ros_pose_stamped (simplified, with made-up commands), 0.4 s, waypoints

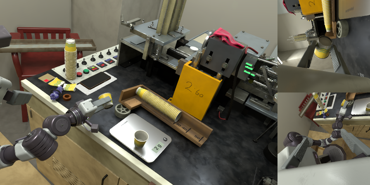R 312 55 395, 2 76 -65, 92 -26 -28, 104. L 554 357 104, 75 66 -8, -31 24 -92, 45. Camera 491 -318 683, 21 77 -60, 98 -13 18
right_pose: {position: {x: 0.3117, y: 0.0547, z: 0.3947}, orientation: {x: -0.758, y: -0.500, z: -0.239, w: 0.343}}
right_gripper: {position: 0.1040}
left_pose: {position: {x: 0.5543, y: 0.3574, z: 0.1040}, orientation: {x: -0.596, y: 0.426, z: -0.153, w: 0.663}}
left_gripper: {position: 0.0453}

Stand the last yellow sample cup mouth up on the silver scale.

right_pose: {position: {x: 0.3118, y: 0.0547, z: 0.3950}, orientation: {x: -0.758, y: -0.500, z: -0.239, w: 0.343}}
left_pose: {position: {x: 0.5935, y: 0.3128, z: 0.0965}, orientation: {x: -0.356, y: 0.611, z: 0.070, w: 0.703}}
left_gripper: {position: 0.0451}
